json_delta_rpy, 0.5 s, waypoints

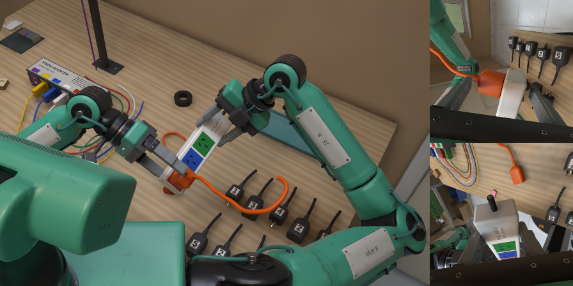R 492 -213 1025, 1 64 -76, -34 -72 -61, 54. L 389 -132 1014, -40 -77 -50, 42 33 -85, 94. Camera -144 -171 1731, 65 -5 -76, -3 -100 4

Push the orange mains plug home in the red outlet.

{"right": {"position": {"x": 13.4, "y": -17.8, "z": -10.3}, "rotation": {"roll": 0.6, "pitch": 2.7, "yaw": -5.1}, "grip": 0.40}, "left": {"position": {"x": 9.0, "y": 77.9, "z": 24.8}}}
